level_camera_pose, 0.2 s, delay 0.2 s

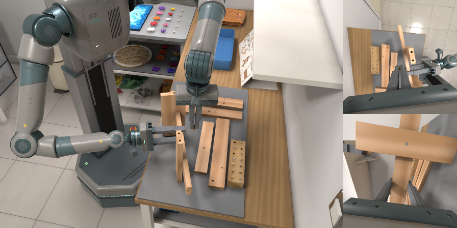R 35 887 773, 99 0 10, 0 100 0, 50. L 71 740 688, -1 100 4, -100 0 -2, 6. Base. Camera 1818, -1 71 71, 100 1 0
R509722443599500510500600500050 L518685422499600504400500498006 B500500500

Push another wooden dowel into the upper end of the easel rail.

R509722443599500510500600500040 L505675418499600500400499491000
